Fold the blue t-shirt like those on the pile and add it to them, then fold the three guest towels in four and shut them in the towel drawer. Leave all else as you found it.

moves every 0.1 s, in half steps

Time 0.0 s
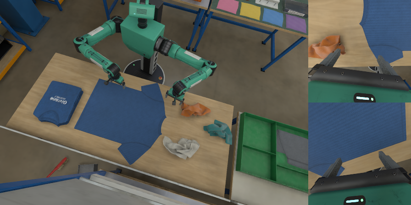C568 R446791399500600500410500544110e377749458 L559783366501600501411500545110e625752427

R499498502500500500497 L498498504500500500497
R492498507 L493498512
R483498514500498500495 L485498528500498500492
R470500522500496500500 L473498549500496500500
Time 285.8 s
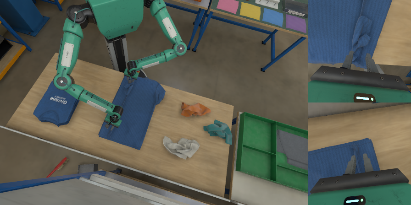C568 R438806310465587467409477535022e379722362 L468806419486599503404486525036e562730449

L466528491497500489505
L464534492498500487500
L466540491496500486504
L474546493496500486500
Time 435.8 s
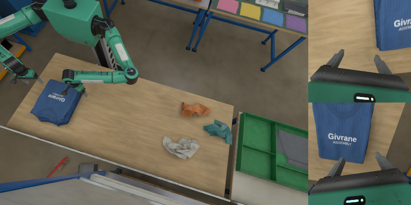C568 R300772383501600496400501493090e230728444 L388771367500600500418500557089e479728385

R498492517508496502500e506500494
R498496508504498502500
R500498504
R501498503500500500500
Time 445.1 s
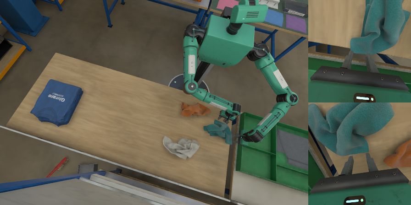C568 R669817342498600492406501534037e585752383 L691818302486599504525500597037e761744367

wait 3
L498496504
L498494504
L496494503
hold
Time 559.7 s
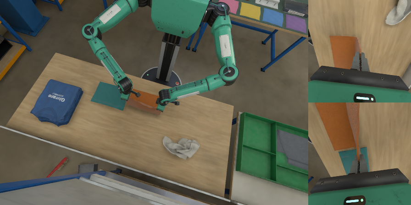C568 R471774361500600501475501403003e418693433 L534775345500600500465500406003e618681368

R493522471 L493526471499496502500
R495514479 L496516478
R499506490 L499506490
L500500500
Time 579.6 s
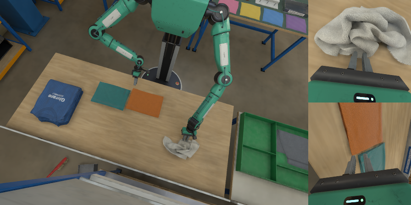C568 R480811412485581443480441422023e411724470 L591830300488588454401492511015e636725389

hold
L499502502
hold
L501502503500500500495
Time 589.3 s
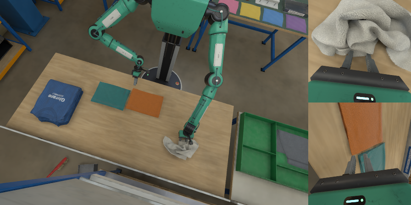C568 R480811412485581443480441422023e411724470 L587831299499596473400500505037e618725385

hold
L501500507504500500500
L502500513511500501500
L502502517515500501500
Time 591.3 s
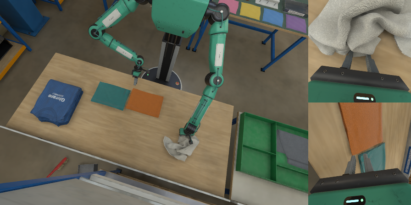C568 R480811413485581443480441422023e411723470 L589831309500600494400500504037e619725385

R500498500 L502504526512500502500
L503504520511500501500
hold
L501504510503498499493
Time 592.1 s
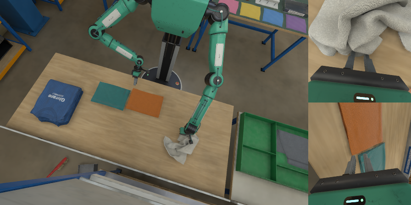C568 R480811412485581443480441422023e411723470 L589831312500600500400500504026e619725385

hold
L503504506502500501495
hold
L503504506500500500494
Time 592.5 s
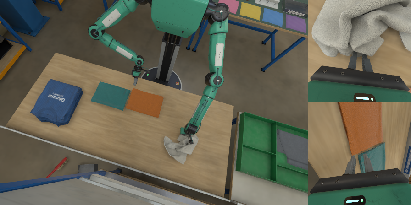C568 R480811412485581443480441422023e411723470 L590831312500600501400500504016e619725385

L506504506
L506504506500500500495
L506502506500500500495
L504502505
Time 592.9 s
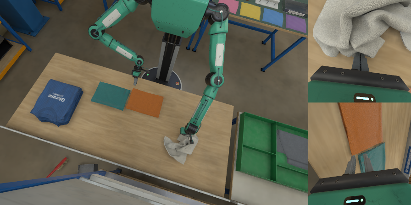C568 R480811412485581443480441422023e411723470 L591831313500600500400500504001e621725385

hold
hold
L504504505
hold
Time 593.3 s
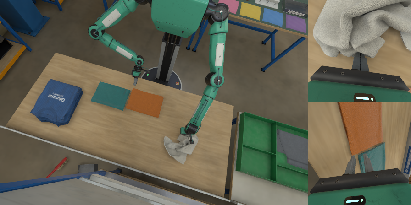C568 R480810412485581443480441422023e411723470 L591831313499600500400499504001e620725385

hold
L506498506497502501500
L507490508495504502500
L509480512490508501500
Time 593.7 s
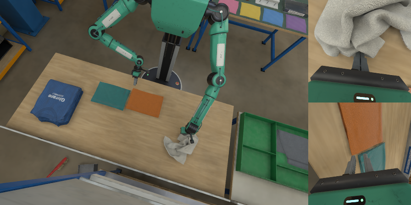C568 R480811412485581443480441422023e411723470 L591830313499600498400499506001e625725386

L508468511486510501500
L508462511485510503500
L507464513486510504500
L505474512489508503500
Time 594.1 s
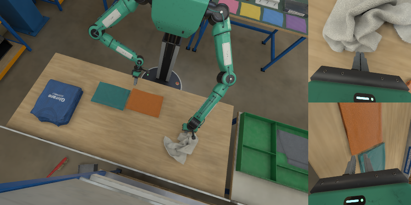C568 R480810412485581443480441422023e411723470 L593823315497599488401498513001e641722388

L502488505495504502500
L501496503
hold
hold
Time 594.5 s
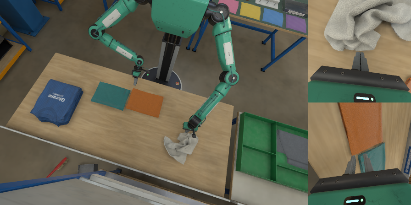C568 R480811412485581443480441422023e411723470 L593822316496599486401498515001e644721389

L501496503500506500500
L501496503499514497506
L499496502500520496500
L499498502500524496505
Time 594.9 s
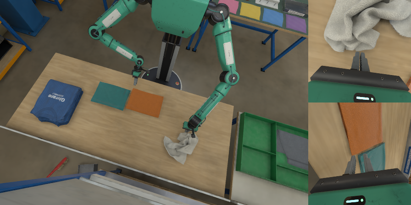C568 R480810412485581443480441422023e411723470 L593822316496599486403499524003e644721389

L499496502500528496500
L499496502501530494503
L499496502501532494500
L499496502501532494504
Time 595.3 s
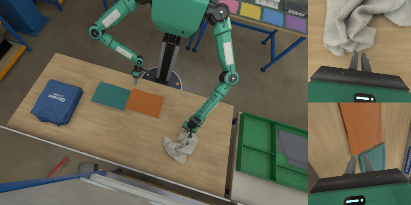C568 R480811412485581443480441422023e411723470 L593822316497599488411503545010e643720388

L499496502501532494500
L499498502501532494503
L499498502499530493500
L498498504498530495503
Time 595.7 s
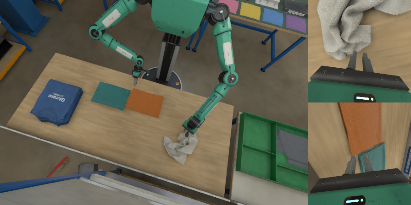C568 R480811412485581443480441422023e411723470 L592821316499599489425507565017e641720387

L496496503500532496500e488492489
L499498502501532494504
L498496499501532494500
L496500503501532494500
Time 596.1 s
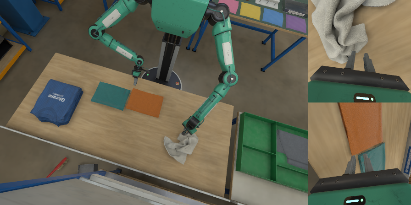C568 R480811412485581443480441422023e411723470 L592821316500599490443509582024e640718385

L496500500502530496500
L496506500504530497503
L496512498505532496500
L495516497503530495500
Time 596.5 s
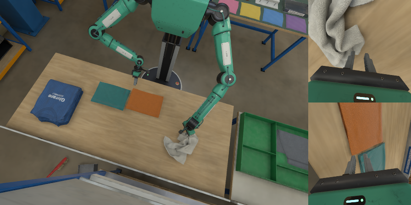C568 R480810412485581443480441422023e411723470 L591823315501600492465508593027e636719385

L496522495502522496500
L499526497501512498500
L501522498
L501516498500502500500
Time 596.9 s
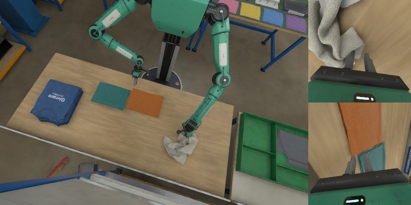C568 R480811412485581443480441422023e411723470 L590829314502600493475507597027e630722385

L502508501
L501502503
hold
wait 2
L501500503
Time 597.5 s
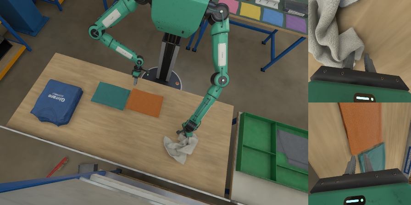C568 R480811412485581443480441422023e411723470 L591830314502600493476507597027e628723385

L501502503
hold
hold
L501502503
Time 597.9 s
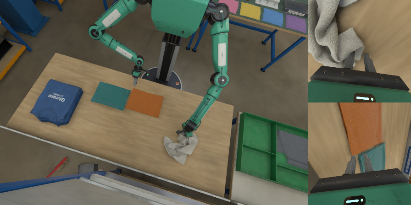C568 R480811412485581443480441422023e411723470 L590830314502600493476507597027e628723385

hold
hold
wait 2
L502502501498500499500
L502502501494500499500
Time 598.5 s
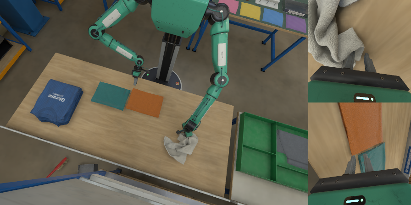C568 R480811412485581443480441422023e411723470 L590831313502600492476509597027e627723385

L501502503492500498500
L501504503492500498500
L502504501494500499495
L503502499
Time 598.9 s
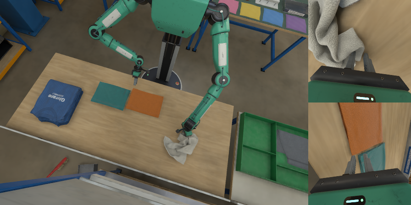C568 R480810412485581443480441422023e411723470 L590831313504599486476514596022e630723385

L504500497498500499494
L504502497498500499500
L504502497497500501495
L504502497496500500500
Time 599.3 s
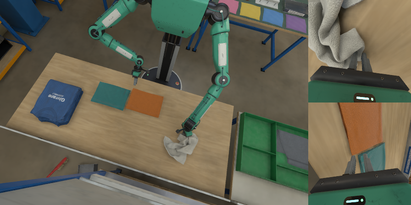C568 R480811412485581443480441422023e411723470 L591831312504599484476516596013e630723385

L503504499496500500497
L504502497496500500500
L504502497496500498495
L505502496496498498495
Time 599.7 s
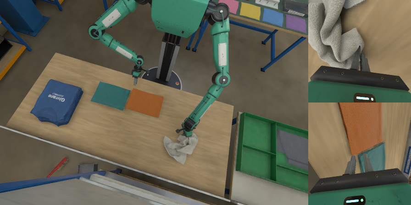C568 R480810412485581443480441422023e411723470 L591831311505598481476519595005e630723385

L503502495496498500500
hold
hold
L504502502500500500490
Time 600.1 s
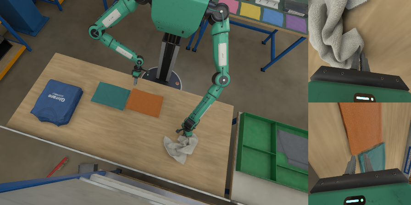C568 R480811412485581443480441422023e411723470 L591831311505598480475521595005e630723385

hold
hold
L504504502
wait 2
L502488508
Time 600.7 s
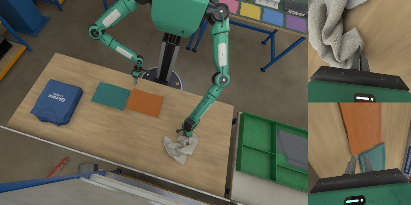C568 R480811412485581443480441422023e411723470 L591831311505598480476521595004e630723385

L503470515502500501500
L503450520503502504500
L503434524503500504500
L502424530503500504500
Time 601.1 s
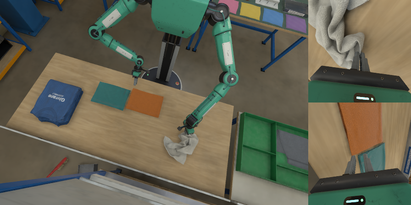C568 R480810412485581443480441422023e411723470 L591819315503598481475519595004e641718385

L501420532504500505500
L502418530e550458500
L502418530504500502500e544456499
L501418532504500500500
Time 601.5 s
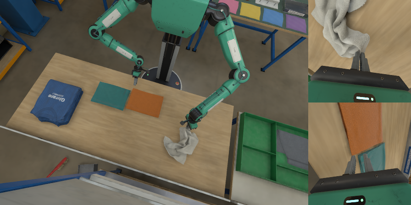C568 R480810412485581443480441422023e411723470 L592802321501599483475516595004e653709386

L501418532504500500500
L502418530504500500500
L502418530506500501500
L502418530
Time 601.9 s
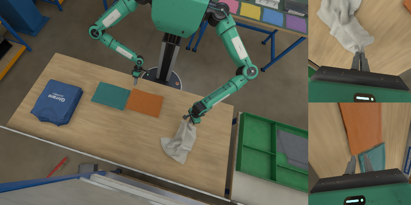C568 R480810412485581443480441422023e411723470 L592786327501599486475514596004e662701388

L499416531504500500500
L499416531504500500500e521462500
L499418531504500500500
L499418531506502501500
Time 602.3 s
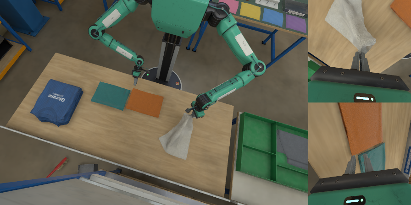C568 R480811412485581443480441422023e411723470 L592766334501599489475511596004e668693389

L498418533
L496418532504500500500
L496420532
L495418531504500500500
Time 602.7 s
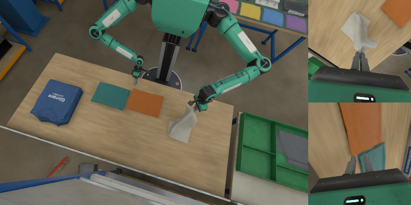C568 R480810412485581443480441422023e411723470 L591749340500600491475509597004e672687390

L494418533506500501500e501466494
L492418532
L490418531504500500500
L489418533505500498500
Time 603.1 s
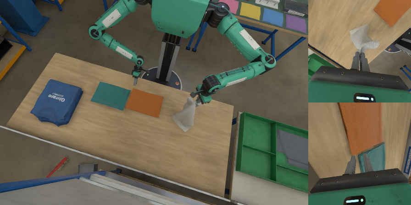C568 R480810412485581443480441422023e411724470 L589731346500600494475505597004e673680390

L489420533
L486420534504500500500
L484422537
L481424540504500500500
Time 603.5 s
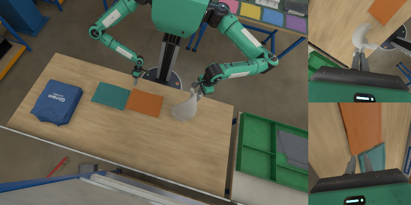C568 R480811412485581443480441422023e411724470 L586714353500600497475503597004e672675388

L480426541506500501500e481468485
L476428544
Re499498497 L472432548e481460485
L464440553e473450483
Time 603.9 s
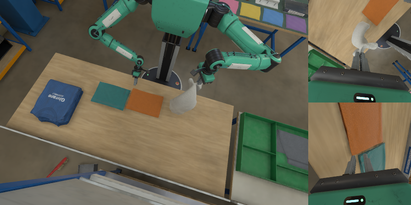C568 R480811412485581443480441422023e411723470 L580699363500600499475501597004e669667386

L457446554503500499500e466454479
L452452556e463448480
L447458556e459448480
L449464552
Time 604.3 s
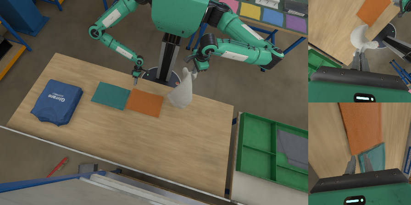C568 R480810412485581443480441422023e411723470 L571690373501600499475501597004e661656381

L453472549
L460478540
L470484529
L487492516
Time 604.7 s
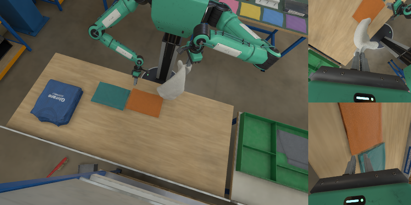C568 R480811412485581443480441422023e411723470 L562685381501600500475501597004e652651377

L499496506
L503498504
hold
hold
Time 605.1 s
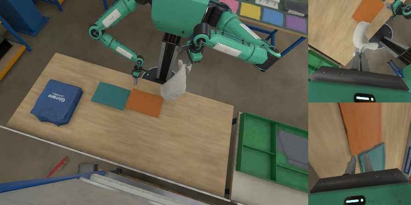C568 R480811412485581443480441422023e411723470 L562685381500600500475500597004e652651377

hold
hold
hold
hold
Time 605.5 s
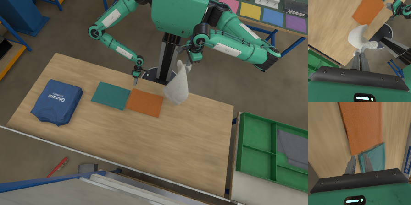C568 R480811412485581443480441422023e411723470 L562685381500600500475500597004e652651377

hold
hold
hold
hold
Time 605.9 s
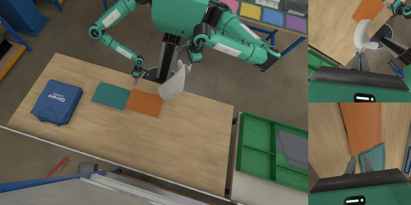C568 R480811412485581443480441422023e411723470 L562685381500600500475500597004e652651377

hold
hold
hold
hold
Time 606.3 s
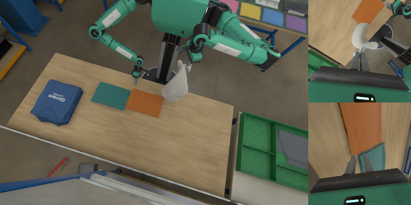C568 R480811412485581443480441422023e411723470 L562685381500600500475500597004e652651377

hold
hold
hold
hold
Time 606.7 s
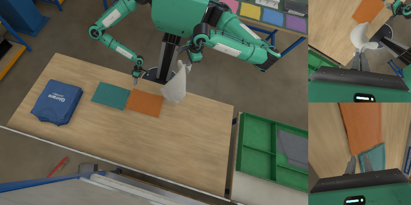C568 R480811412485581443480441422023e411723470 L562685381500600500475500597004e652651377

hold
hold
hold
hold
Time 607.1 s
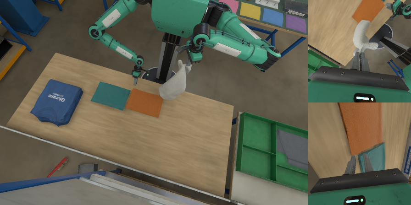C568 R480811412485581443480441422023e411723470 L562685381500600500475500597004e652651377

hold
hold
hold
hold
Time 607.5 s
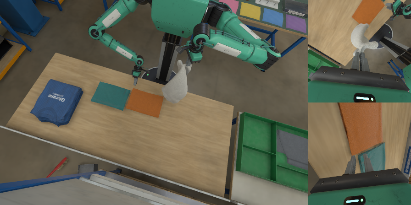C568 R480811412485581443480441422023e411723470 L562685381500600500475500597004e652651377

hold
hold
hold
hold
